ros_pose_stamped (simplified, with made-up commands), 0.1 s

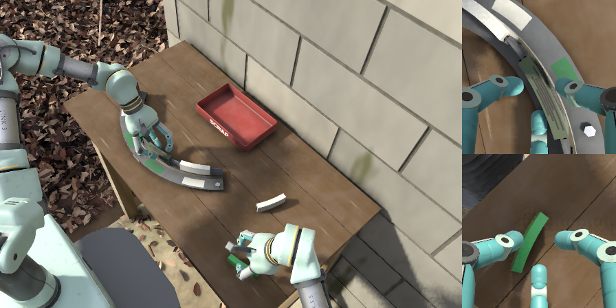R 411 -124 80, -13 41 -90, 95 30 0, 38, tips 0 -27 147, 23 14 146, -23 13 146. L 434 294 68, 10 -46 -88, -97 -23 0, 38, tips 0 27 146, 23 -13 146, -24 -14 147. Base. Camera 143 -353 1037, 38 42 -82, 77 -64 2
right_pose: {position: {x: 0.4109, y: -0.1237, z: 0.0801}, orientation: {x: -0.577, y: -0.786, z: -0.131, w: 0.179}}
right_gripper: {position: 0.0378}
right_thumb: {thumb_x: 0.0000, thumb_y: -0.0269, thumb_z: 0.1469}
right_index: {index_x: 0.0233, index_y: 0.0135, index_z: 0.1463}
right_middle: {middle_x: -0.0233, middle_y: 0.0135, middle_z: 0.1463}
left_pose: {position: {x: 0.4341, y: 0.2938, z: 0.0677}, orientation: {x: 0.759, y: -0.603, z: 0.191, w: 0.154}}
left_gripper: {position: 0.0381}
left_thumb: {thumb_x: 0.0000, thumb_y: 0.0270, thumb_z: 0.1464}
left_index: {index_x: 0.0234, index_y: -0.0133, index_z: 0.1464}
left_middle: {middle_x: -0.0235, middle_y: -0.0135, middle_z: 0.1468}
base: {forward: 0.0000, left: 0.0000, turn_left: 0.000}

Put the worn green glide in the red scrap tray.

right_pose: {position: {x: 0.4109, y: -0.1241, z: 0.0803}, orientation: {x: -0.577, y: -0.786, z: -0.132, w: 0.179}}
right_gripper: {position: 0.0383}
right_index: {index_x: 0.0230, index_y: 0.0133, index_z: 0.1464}
right_middle: {middle_x: -0.0230, middle_y: 0.0133, middle_z: 0.1463}
left_pose: {position: {x: 0.4343, y: 0.2940, z: 0.0623}, orientation: {x: 0.759, y: -0.603, z: 0.191, w: 0.153}}
left_gripper: {position: 0.0285}
left_thumb: {thumb_x: 0.0000, thumb_y: 0.0221, thumb_z: 0.1464}
left_index: {index_x: 0.0194, index_y: -0.0113, index_z: 0.1464}
left_middle: {middle_x: -0.0185, middle_y: -0.0105, middle_z: 0.1468}
base: {forward: -0.0002, left: -0.0001, turn_left: 0.000}
